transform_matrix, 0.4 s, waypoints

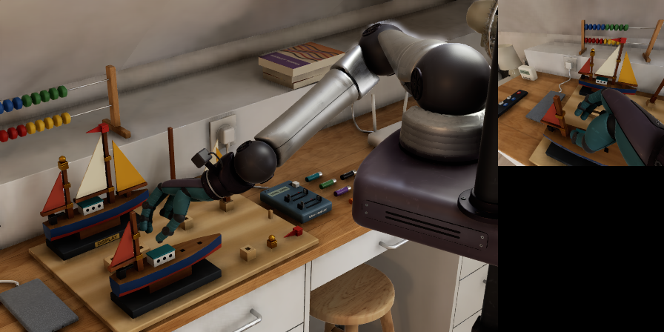R 546 138 154, 24 57 -79, 96 -25 11, 26, tips 15 26 124, 23 67 125, 7 67 125, -10 41 66, -21 39 60. Base. Camera -260 1064 891, 48 -75 -45, -84 -54 -1
matrix: 0.137 0.962 0.237 0.546 0.781 -0.252 0.571 0.138 0.609 0.107 -0.786 0.154; gripper: 0.026; thumb: 0.015 0.026 0.124; index: 0.023 0.067 0.125; middle: 0.007 0.067 0.125; ring: -0.010 0.041 0.066; little: -0.021 0.039 0.060
base: 0.000 0.000 0.000

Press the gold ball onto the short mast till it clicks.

gripper: 0.052; thumb: 0.015 -0.002 0.125; index: 0.019 0.098 0.126; middle: 0.005 0.046 0.095
